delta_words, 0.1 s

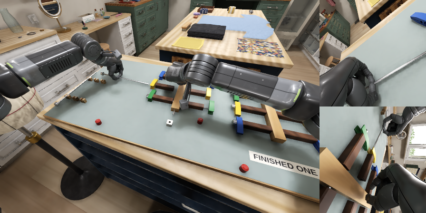R 78 337 475, 34 70 62, -88 0 48, 4, tips 15 33 124, 16 60 126, 6 44 74, -10 40 66, -21 39 60. L -212 367 555, -1 100 1, -28 0 -96, 0, tips 17 -39 106, 19 -52 108, 6 -45 63, -10 -43 56, -22 -42 51. Base. Camera 391, -1 72 70, 100 2 0

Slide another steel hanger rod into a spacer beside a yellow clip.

R right 0 close 1t500500500i500500500m500500500r500500501l500500501 L down 2 near 1 tipright 1t505475481i506524478m500500500r500500500l500500500 B500500500
